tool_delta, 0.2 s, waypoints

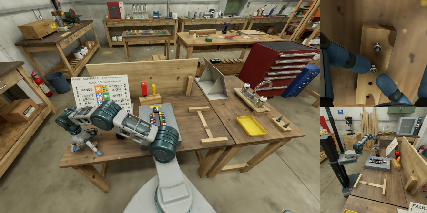R -476 730 408, 0 100 0, -53 0 -85, 18, tips 0 -19 127, 124 0 138, 0 19 127, -124 0 138. Base. Head -38 43. Camera 754, 0 68 73, 100 0 0

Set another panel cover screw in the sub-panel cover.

R500500508500500500500i500500500m500500500r500500500 B500500500
